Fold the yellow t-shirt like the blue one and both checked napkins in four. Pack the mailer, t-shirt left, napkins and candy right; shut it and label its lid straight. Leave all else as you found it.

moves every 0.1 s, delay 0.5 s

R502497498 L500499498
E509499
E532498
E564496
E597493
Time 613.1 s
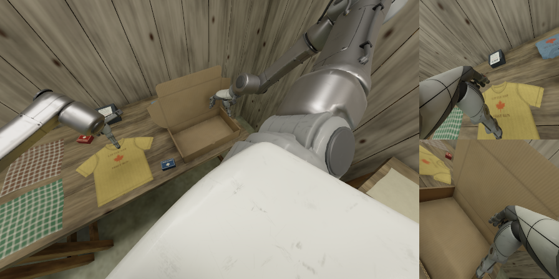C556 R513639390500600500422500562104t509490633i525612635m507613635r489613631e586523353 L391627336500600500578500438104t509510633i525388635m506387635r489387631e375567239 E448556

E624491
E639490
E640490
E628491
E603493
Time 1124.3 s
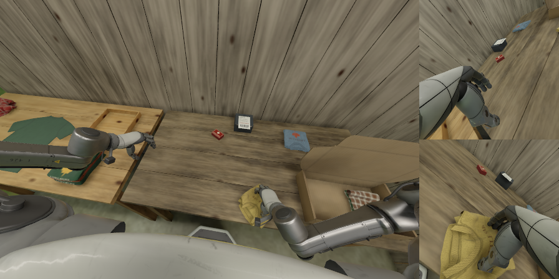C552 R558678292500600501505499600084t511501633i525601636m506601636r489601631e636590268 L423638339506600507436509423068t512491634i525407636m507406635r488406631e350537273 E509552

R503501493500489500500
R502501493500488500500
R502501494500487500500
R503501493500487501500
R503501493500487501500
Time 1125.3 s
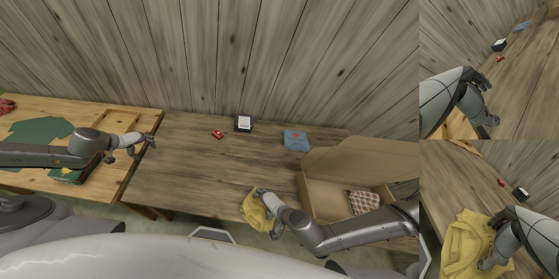C552 R559678287500600502468498595084t510501634i525601636m506601636r489601631e641580266 L423638339506600507436509423068t512491634i525407636m507406635r488406631e350537273 E509552

R502501494499489500500
R502501495499490500500i500499500m500500501
R502501495500490500500
R502501495500491501500
R502501495500493501500i500500501
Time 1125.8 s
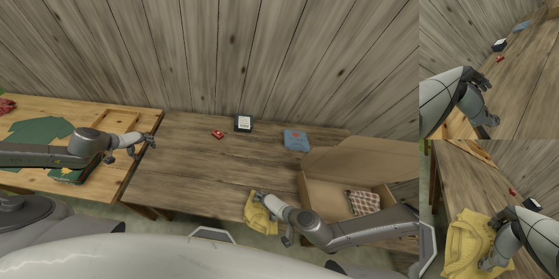C552 R560678284499600502446498584083t511502633i525601635m506601635r489601631e644575265 L423638339506600507436509423068t512491634i525407636m507406635r488406631e350537273 E509552

R502501496500495500500t500498501
hold
hold
Rt500499500i499499500
hold
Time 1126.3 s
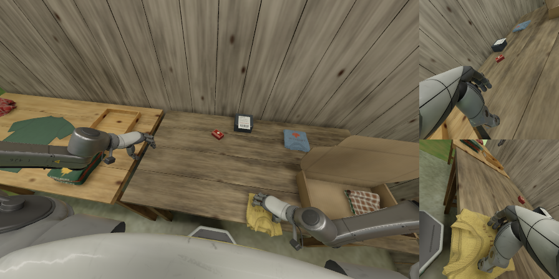C552 R561678282499600501431498573083t511501633i525601635m506601635r489601631e645571264 L423638339506600507436509423068t512491634i525407636m507406635r488406631e350537273 E509552

R500501497m501499500
R500501496500498500500i500499500
R500502494500497501500
R499501492500497501500
R499501491500497500500t500499499
R499501491500496500500i501500500
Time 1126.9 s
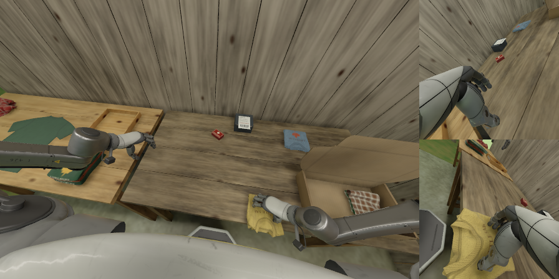C552 R561678281499600501428499570084t510501634i524601636m506601635r489601631e645570264 L423638339506600507436509423068t512491634i525407636m507406635r488406631e350537273 E509552

R499501492
R499501493500497501500
R499501494m499500500
Rt500501500
hold
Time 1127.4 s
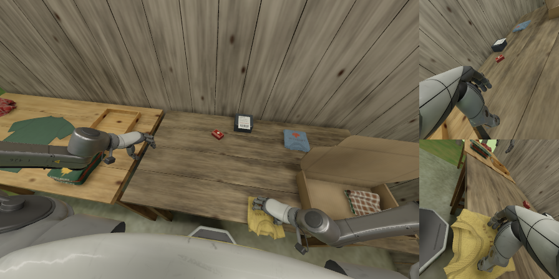C552 R561678279499600502425499566084t510500634i524600635m507601635r489601631e645570264 L423638339506600507436509423068t512491634i525407636m507406635r488406631e350537273 E509552

R500501498499500500500t500501501
hold
hold
hold
R500496499
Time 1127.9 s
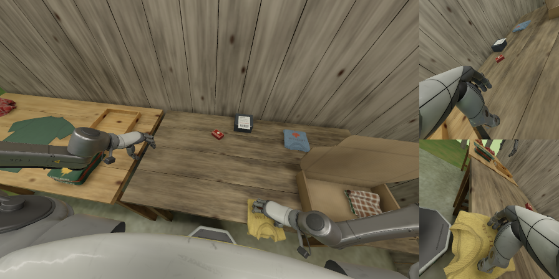C552 R561678277499600502422498563084t510500633i525601635m506601635r489601631e646570263 L423638339506600507436509423068t512491634i525407636m507406635r488406631e350537273 E509552

R500492499m501499500e503496494
R500489499i499500500e504495491
R500487498e505493491
R499486499e504492494
R500486500m499500500e504491494
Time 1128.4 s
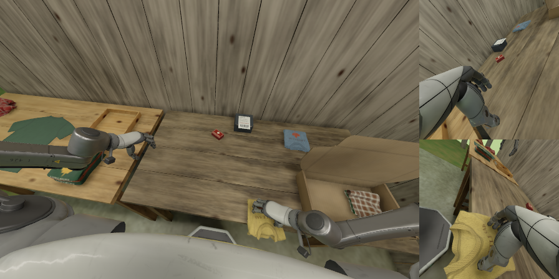C552 R561678276499600501422499563084t510501634i525601635m506601635r489601631e646570263 L423638339506600507436509423068t512491634i525407636m507406635r488406631e350537273 E509552

R500486500i501500500e504492492
R500486500
R500486500
R499487500
R498488503501500500500
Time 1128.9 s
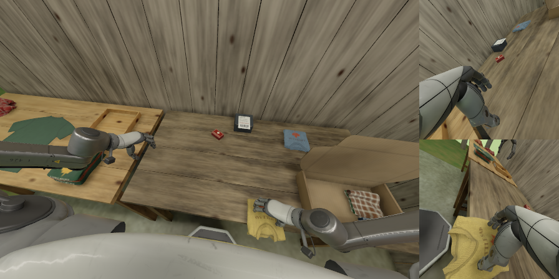C552 R560671276499600501422499563083t510501634i524601635m507601635r489601631e648567259 L423638339506600507436509423068t512491634i525407636m507406635r488406631e350537273 E509552

R496488508
R494488514501501499500
R491488520m500501500
R488488528
R486487533501501500500e486492532
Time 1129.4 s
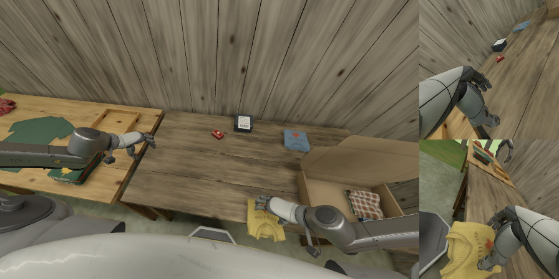C552 R560664277499600501422499563083t510501634i525601635m506601635r489601631e649562257 L423638339506600507436509423068t512491634i525407636m507406635r488406631e350537273 E509552

R484488538
R482489543501501499500
R481489546502501499500
R481490548502501499500e476488538
R480491548e473487538
